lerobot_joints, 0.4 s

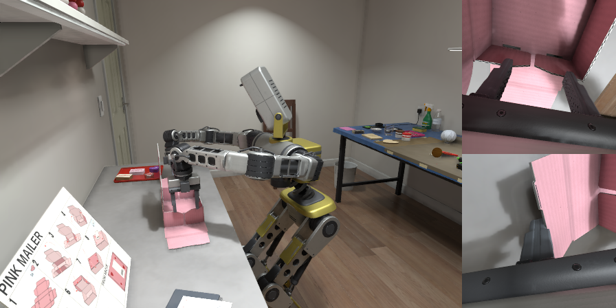R joints 85 58 -73 96 -79 88 -133, 470 -243 849, 6 33 -94, 13 93 34, 0. L joints 108 25 -100 78 107 -91 -46, 503 113 876, -2 0 -100, -99 14 2, 71. Torso joints 242. Base. Camera 727 1129 1390, -36 -89 -29, -93 38 -2
{"right_j1.pos": 84.5, "right_j2.pos": 58.3, "right_j3.pos": -73.3, "right_j4.pos": 96.3, "right_j5.pos": -78.6, "right_j6.pos": 87.6, "right_j7.pos": -133.2, "right_grip.pos": 0, "left_j1.pos": 107.5, "left_j2.pos": 24.9, "left_j3.pos": -100.4, "left_j4.pos": 78.5, "left_j5.pos": 107.1, "left_j6.pos": -90.9, "left_j7.pos": -45.9, "left_grip.pos": 64, "t1.pos": 241.7, "forward.pos": 0.0, "left.pos": 0.0, "turn_left.pos": 0.0}

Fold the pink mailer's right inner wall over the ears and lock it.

{"right_j1.pos": 79.0, "right_j2.pos": 65.6, "right_j3.pos": -67.1, "right_j4.pos": 106.4, "right_j5.pos": -76.9, "right_j6.pos": 66.5, "right_j7.pos": -128.5, "right_grip.pos": 13, "left_j1.pos": 106.6, "left_j2.pos": 24.2, "left_j3.pos": -100.9, "left_j4.pos": 78.4, "left_j5.pos": 105.9, "left_j6.pos": -89.5, "left_j7.pos": -45.4, "left_grip.pos": 64, "t1.pos": 240.9, "forward.pos": 0.1, "left.pos": 0.1, "turn_left.pos": 0.0}
